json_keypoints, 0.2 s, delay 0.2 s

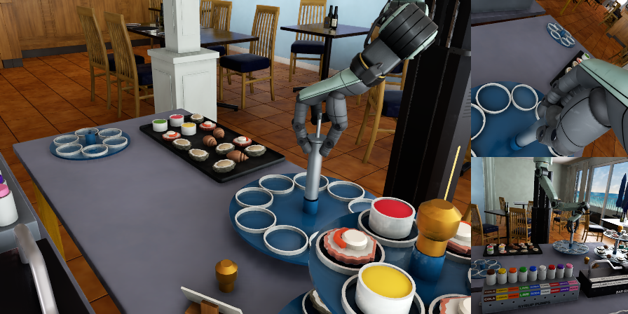R 538 385 202, 4 0 -100, 57 -82 2, 15, tips 19 35 148, 31 66 149, 6 74 150, -13 52 67. Base. Camera 903 1034 517, -27 -86 -43, -96 29 1
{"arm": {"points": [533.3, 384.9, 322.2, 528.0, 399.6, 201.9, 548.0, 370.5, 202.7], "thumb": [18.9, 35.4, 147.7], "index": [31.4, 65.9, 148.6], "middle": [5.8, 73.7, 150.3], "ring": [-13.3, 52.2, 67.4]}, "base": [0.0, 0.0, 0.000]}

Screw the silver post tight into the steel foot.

{"arm": {"points": [529.5, 382.2, 322.3, 522.5, 391.4, 202.2, 537.0, 372.9, 202.3], "thumb": [19.3, 34.3, 147.7], "index": [31.4, 66.5, 147.8], "middle": [5.1, 73.9, 150.4], "ring": [-13.3, 52.3, 67.4]}, "base": [0.2, 0.0, 0.000]}
